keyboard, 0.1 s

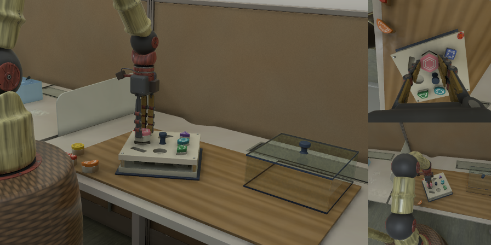R -113 448 1299, -1 100 0, 33 0 94, 48. Base. Camera 564, 1 31 95, 100 -4 0

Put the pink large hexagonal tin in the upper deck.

> x6
